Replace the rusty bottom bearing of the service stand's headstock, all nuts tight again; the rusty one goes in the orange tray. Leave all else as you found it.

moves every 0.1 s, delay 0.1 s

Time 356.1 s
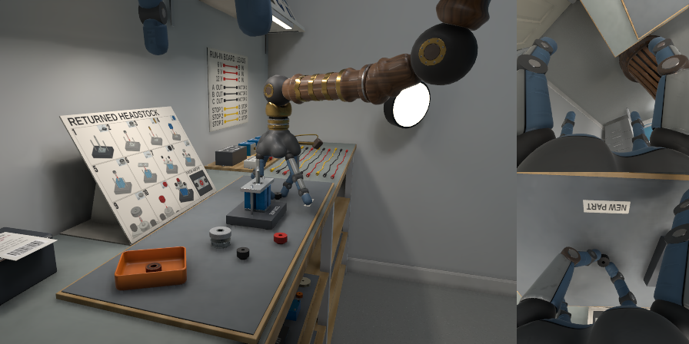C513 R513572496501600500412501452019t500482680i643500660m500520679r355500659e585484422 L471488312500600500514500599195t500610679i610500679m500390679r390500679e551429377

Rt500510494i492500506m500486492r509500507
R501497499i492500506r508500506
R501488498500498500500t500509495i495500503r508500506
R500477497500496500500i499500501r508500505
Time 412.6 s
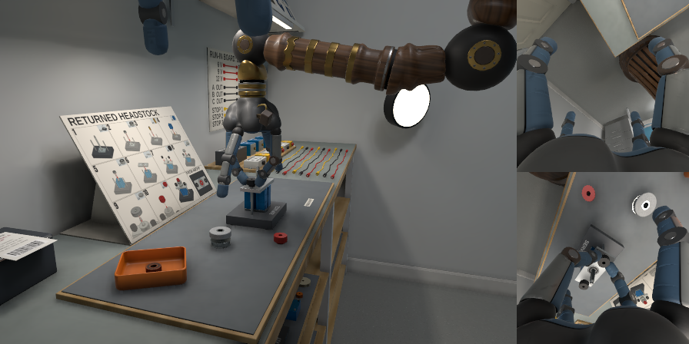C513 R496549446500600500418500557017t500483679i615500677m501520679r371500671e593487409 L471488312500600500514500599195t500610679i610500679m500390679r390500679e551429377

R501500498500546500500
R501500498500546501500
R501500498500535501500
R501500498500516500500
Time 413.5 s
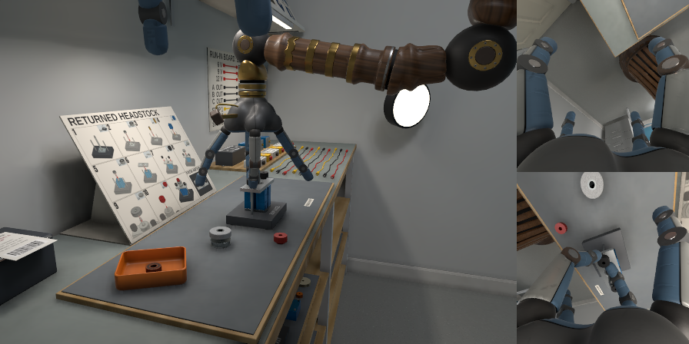C513 R496550446500600500489500599017t500483679i615500677m500520678r371500671e594487409 L471488312500600500514500599195t500610679i610500679m500390679r390500679e551429377

R500500500500489500500t500499500m500501500
R500500500500474500500t500499499m500502500
R501499499500460500500t500498499m500503500
R501499499500454500500t500498499m501504500
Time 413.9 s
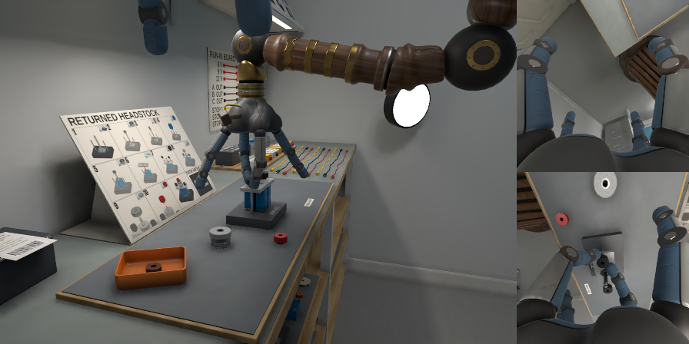C513 R495550446500600499460501592022t500480679i615500677m500522679r371500671e593487409 L471488312500600500514500599195t500610679i610500679m500390679r390500679e551429377

R501499499500453500500t500498500m500502500
R501498499500453500500t500497500i506500497r497500498
R501498498500453500500i517500491m500499500r492500494
R500498498500453500500t500499500i519500489r489500492
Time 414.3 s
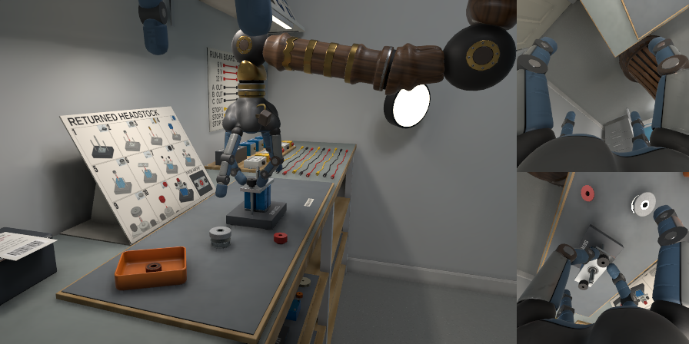C513 R496549447500600499409501542028t500477679i619500676m500524679r370500670e593487409 L471488312500600500514500599195t500610679i610500679m500390679r390500679e551429377

R500499499501453500500i516500489r492500494
R501499499501453500500i513500490
R501499499500453500500i511500492r495500496
R501498499500453500500r495500496
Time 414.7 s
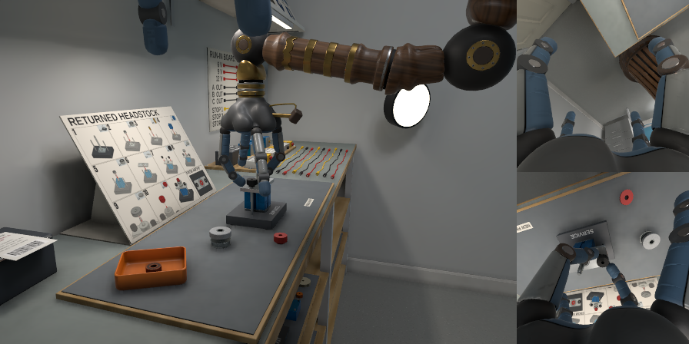C513 R496549446501600500404501471028t500476679i640500662m500523679r362500664e593487409 L471488312500600500514500599195t500610679i610500679m500390679r390500679e551429377

R501498499500456500500i504500497r495500495
R501499499500473500500r495500495
Rr495500496
Rr495500496
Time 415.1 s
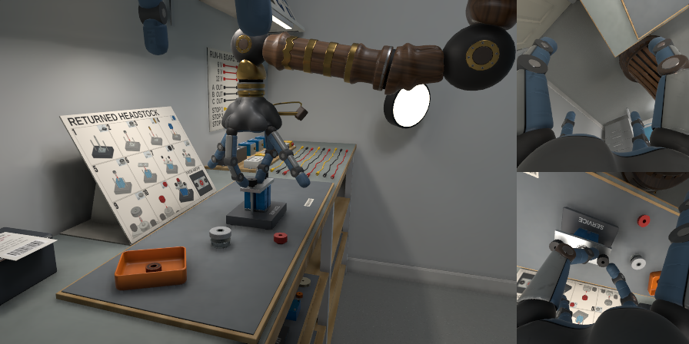C513 R496549446501600500431500428028t500476679i646500658m500523679r359500662e593487410 L471488312500600500514500599195t500610679i610500679m500390679r390500679e551429377

Rr495500496
Rt500502500m500498500
Rt500505500m500496500
Rm500495500
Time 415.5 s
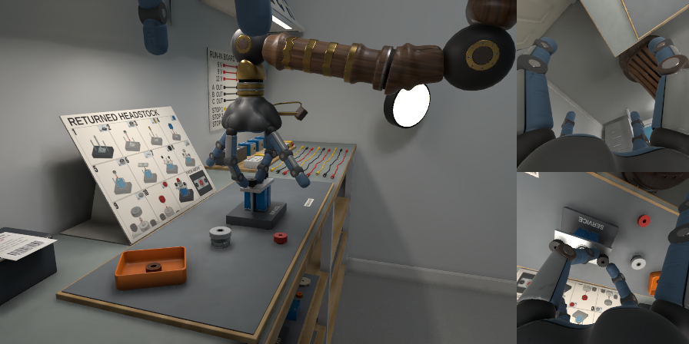C513 R496549446501600500431500428025t500478679i646500658m500522679r354500658e593487410 L471488312500600500514500599195t500610679i610500679m500390679r390500679e551429377

Rt500505500m500495500
R501499499500502500500t500499500m500495500
R501499499500505500500t500503498m500495497r502500501
R501499499500510500500t500507496i496500503m500490494r506500505
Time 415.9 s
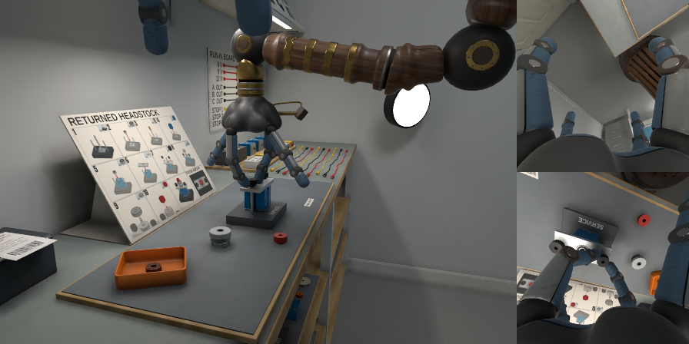C513 R496549446501600500430500429019t500480679i646500658m500519680r354500657e593487410 L471488312500600500514500599195t500610679i610500679m500390679r390500679e551429377

R501499499501525500500t500511494i492500507m499486491r508500506
R501499499501540500500i492500506r508500506
R501499499500546500500t500510495i492500506r508500506
R501498499500547501500i492500506r508500505
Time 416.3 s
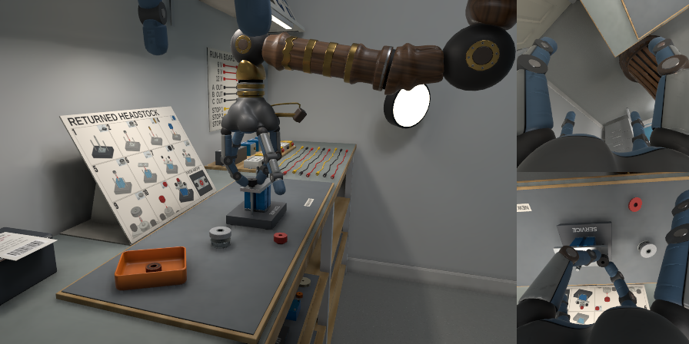C513 R496549446501600500405501468017t500481678i638500665m501518678r363500664e593487409 L471488312500600500514500599195t500610679i610500679m500390679r390500679e551429377

R501498499500547501500i492500505r508500505
R501499498500547500500i492500505r508500505
R501499498500547500500i492500505r507500504
R501498499500547500500i492500505m499486492r507500504
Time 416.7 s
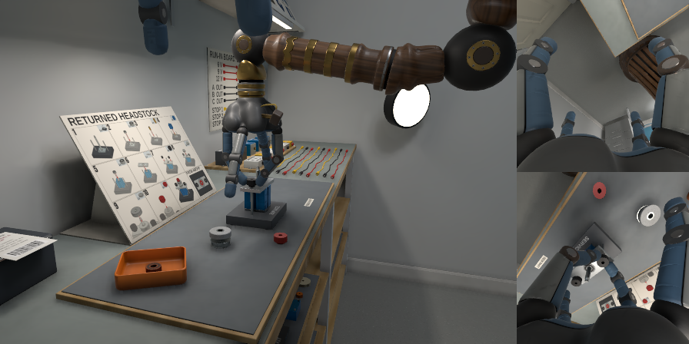C513 R496549446501600500408501539017t500482678i628500671m500518678r373500670e593487409 L471488312500600500514500599195t500610679i610500679m500390679r390500679e551429377

R501498499500547500500i493500504r507500504
R501499499500547501500
R501498499500546501500r506500503
R501498499500543500500
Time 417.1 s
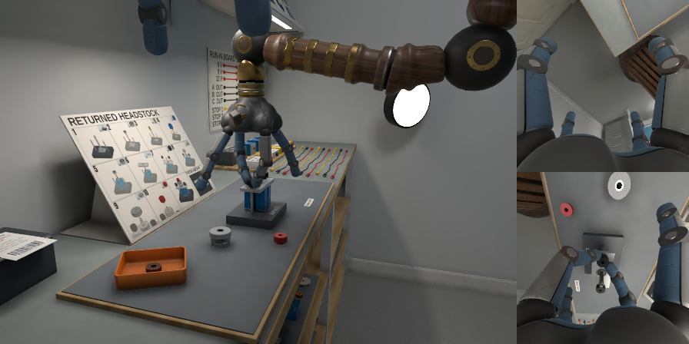C513 R496549446500600500457500590017t500482678i620500675m501518678r380500675e593487409 L471488312500600500514500599195t500610679i610500679m500390679r390500679e551429377

R501499499500527500500i498500501r504500502
hold
R501498499
hold
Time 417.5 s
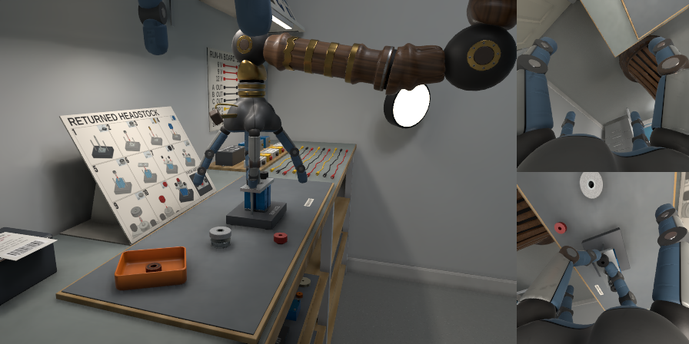C513 R496549446500600500489500599017t500482678i619500676m501518678r384500677e593487409 L471488312500600500514500599195t500610679i610500679m500390679r390500679e551429377

R501498499500500500500
hold
Rt500505498m499493497
Rt500501500m500499500
R501499499500497500500t500499500m500501500
R501499499500494500500t500499499m500501499
R501499499500483500500t500498499m500502499
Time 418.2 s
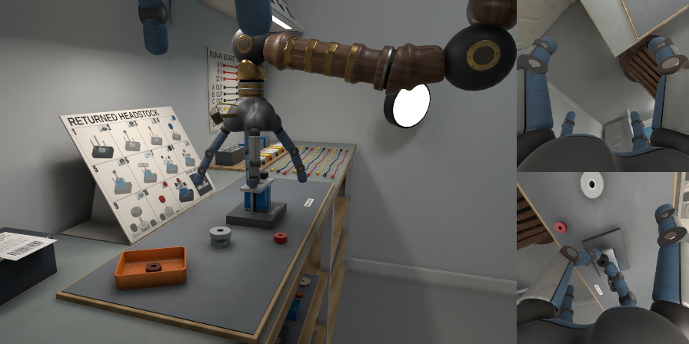C513 R496549446500600499487501599020t500480679i619500676m501520679r385500677e593487409 L471488312500600500514500599195t500610679i610500679m500390679r390500679e551429377

R500499499500466500500t500497500m500502500
R500499498500456500500t500498500m500502500
R501499498500453500500i510500494m500502500r488500494
R501499499500453501500t500499500i516500490r480500489
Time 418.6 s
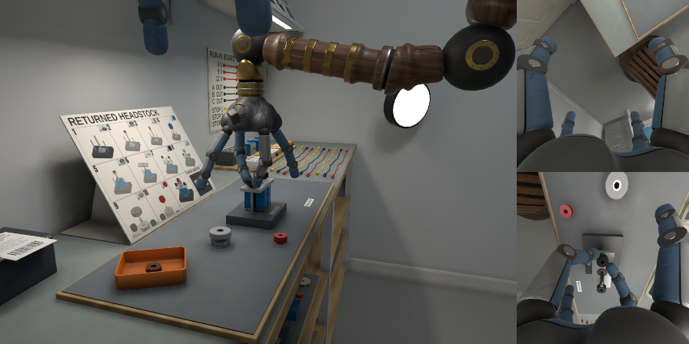C513 R495549446500600499445501583025t500477679i619500676m501522678r385500677e593487409 L471488312500600500514500599195t500610679i610500679m500390679r390500679e551429377

R501499499500453501500i520500487r480500488
R501499499501453500500i516500489r483500488
R501499499501453500500i511500492r489500491
R501499498500453500500i506500495r492500494
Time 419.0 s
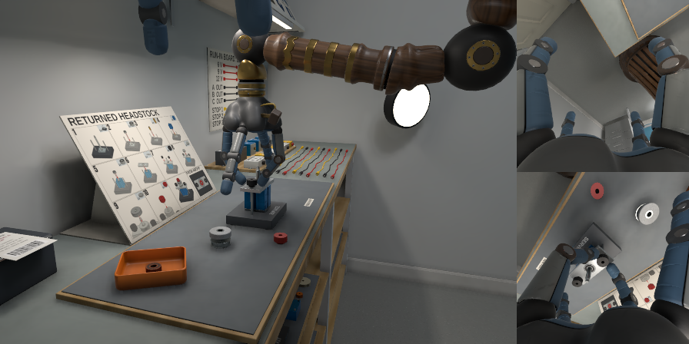C513 R496549446500600499406500534027t500477679i637500665m501523678r365500666e593487409 L471488312500600500514500599195t500610679i610500679m500390679r390500679e551429377

R501499498500453500500
R501499499501453500500i502500498
R501499500501453500500
R501499499500464500500
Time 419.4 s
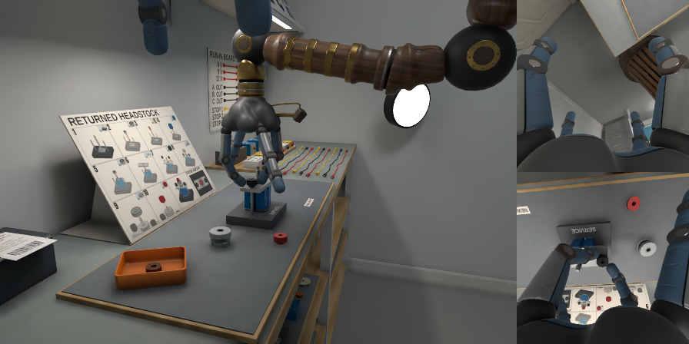C513 R496549446500600500408500462027t500477679i645500659m501523678r354500658e593487409 L471488312500600500514500599195t500610679i610500679m500390679r390500679e551429377

R501499499500484500500i503500497
hold
Rr500500499
hold
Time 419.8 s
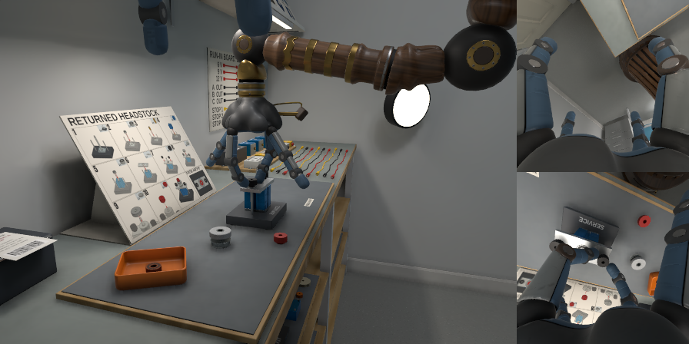C513 R496549447500600500431500427027t500477679i643500660m501523678r354500658e593487409 L471488312500600500514500599195t500610679i610500679m500390679r390500679e551429377

Rt500504500i503500497m499496500
hold
Rt500505500m500496500
R501499498500501500500t500505500i503500497m500498500
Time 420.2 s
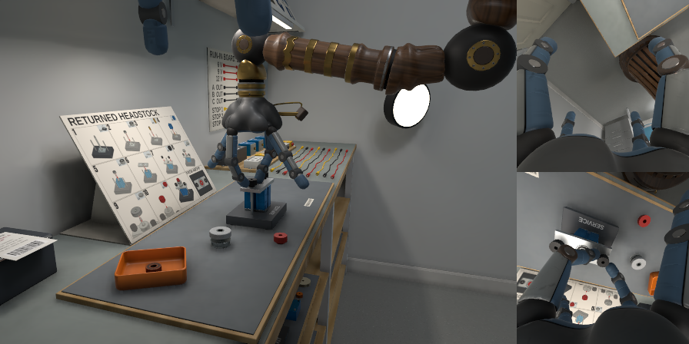C513 R496549446500600500431500428022t500480679i643500660m500521679r359500662e593487409 L471488312500600500514500599195t500610679i610500679m500390679r390500679e551429377

R501499498500503500500t500502499m500497498
R500499498500506500500t500505496i500500499m500491495r497500498
R500499498500517500500t500509494i496500503m500486492r502500501
R501499499500534500500i494500505r506500505
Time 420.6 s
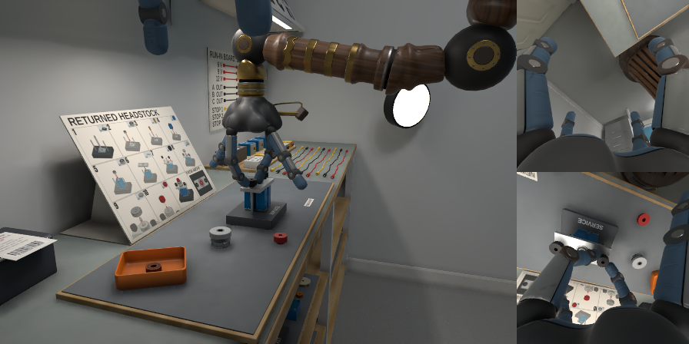C513 R496549446500600500429500430020t500481679i642500661m500520679r359500662e593487409 L471488312500600500514500599195t500610679i610500679m500390679r390500679e551429377

R501498499500544500500i494500504r508500506
R501498499500547500500i496500503r508500506
R501498499500547500500i496500502
R501498499500547500500i495500503r502500501
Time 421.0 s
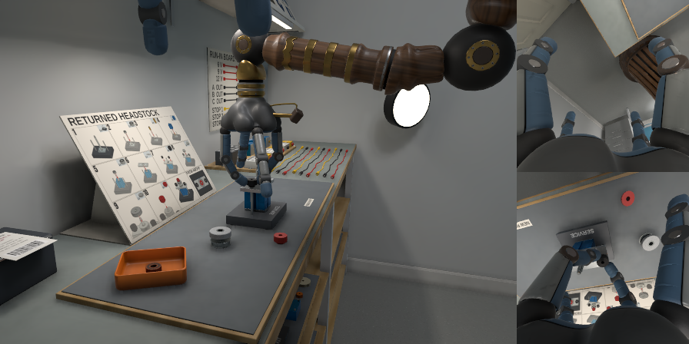C513 R496549446501600500401501485018t500481678i632500669m500518678r369500669e593487409 L471488312500600500514500599195t500610679i610500679m500390679r390500679e551429377

R501499499500547500500
R501499498500547500500t500509495i494500504
R501498498500547500500
R501498499500546501500
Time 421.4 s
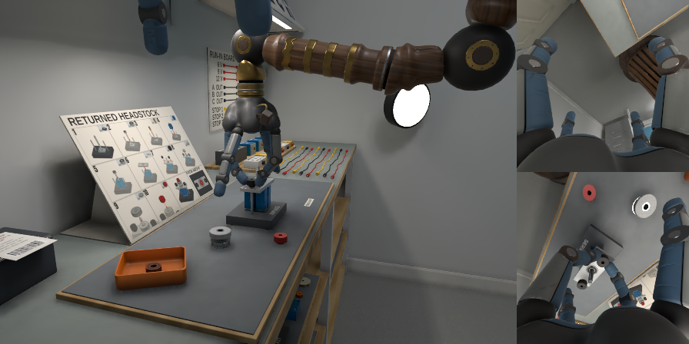C513 R496549446501600499417501555018t500481678i627500672m500519678r376500674e593487409 L471488312500600500514500599195t500610679i610500679m500390679r390500679e551429377

R501498499500546501500i499500500r495500497
R501498498500547500500
R501499499500536500500
R501498499500517500500i497500501
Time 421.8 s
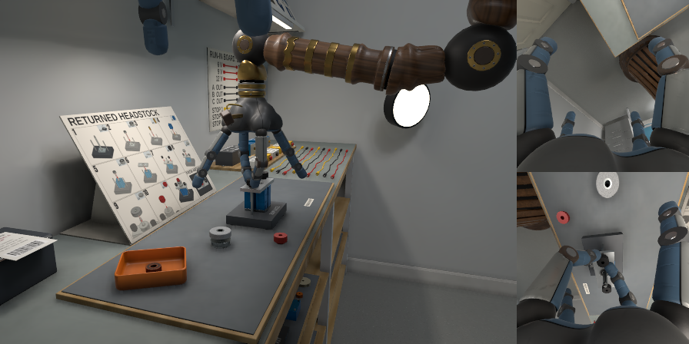C513 R496549446500600499474501597018t500482678i623500674m500519678r373500672e593487409 L471488312500600500514500599195t500610679i610500679m500390679r390500679e551429377

hold
Ri495500502
Ri495500502
hold
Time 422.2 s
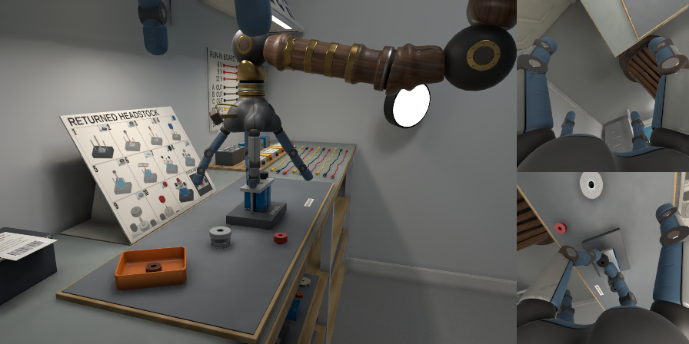C513 R496549446500600499489501599018t500481678i619500676m500519678r371500671e593487409 L471488312500600500514500599195t500610679i610500679m500390679r390500679e551429377

hold
R501498498
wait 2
Rt500505498m500494497
R501497498500499500500t500501500m500499500
R501498498500496500500t500499500m500501500
R501498499500490500500t500498499m500501499
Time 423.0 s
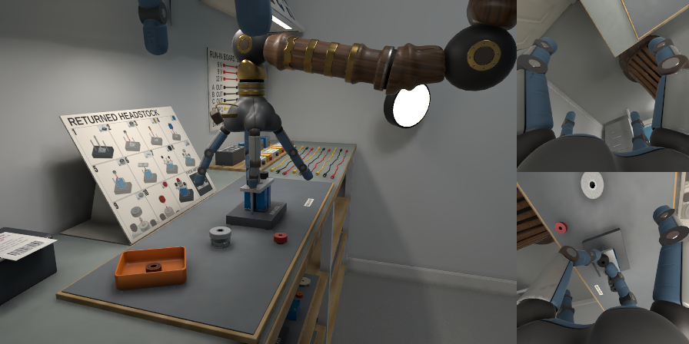C513 R496549446500600499488501599019t500481678i616500677m500520678r371500671e593487409 L471488312500600500514500599195t500610679i610500679m500390679r390500679e551429377

R501499499500475500500t500498500m500501499
R501499499500460500500t500498500
R501499499500454500500
R500499499500453500500
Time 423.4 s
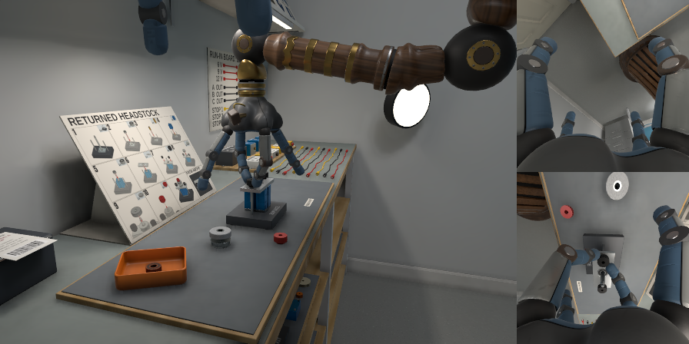C513 R496549446500600499452501588023t500479678i616500677m500522678r371500671e593487409 L471488312500600500514500599195t500610679i610500679m500390679r390500679e551429377

R500499499500452500500
R501499499500453500500t500499500i507500497r496500497
R501499498500453500500i518500490m500501500r492500494
R501499498501453500500t500499501i520500488m500501501r494500496
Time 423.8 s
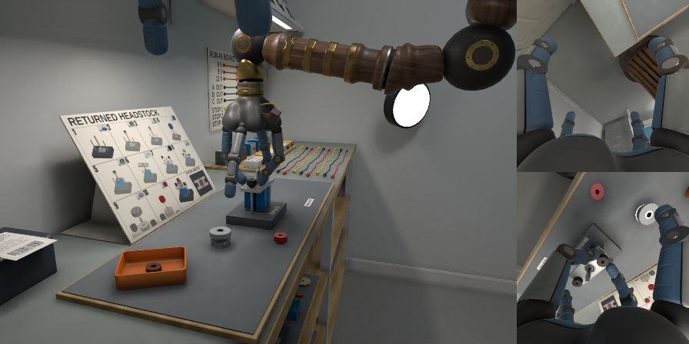C513 R496549446501600499403501525025t500478678i620500675m500522678r370500671e593487409 L471488312500600500514500599195t500610679i610500679m500390679r390500679e551429377

R501499499501453501500t500499501i516500489r487500490
R501499499500453500500i513500490r490500492
R501499499500453500500i509500493r494500495
R501499499500457500500r495500495
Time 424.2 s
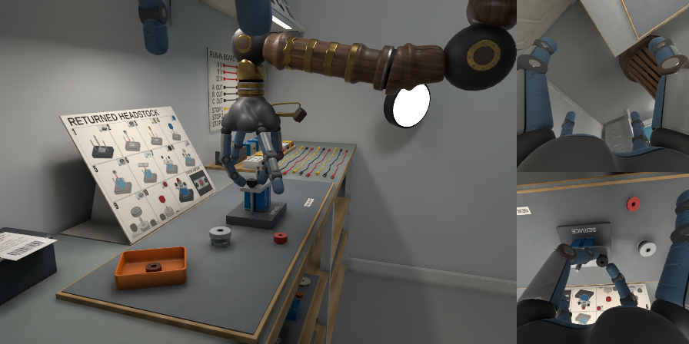C513 R496549446501600500411500454027t500477679i642500661m500523679r359500662e593487409 L471488312500600500514500599195t500610679i610500679m500390679r390500679e551429377

R501499499500473500500i503500498
Rr496500497
hold
hold
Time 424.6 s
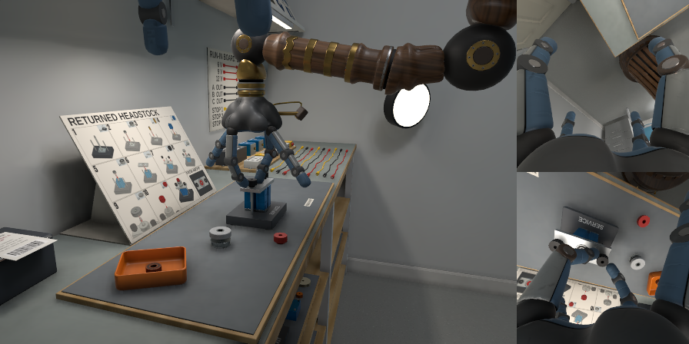C513 R496549446500600500432500427027t500477679i646500658m500523679r355500658e593487409 L471488312500600500514500599195t500610679i610500679m500390679r390500679e551429377

hold
hold
R501500499
hold
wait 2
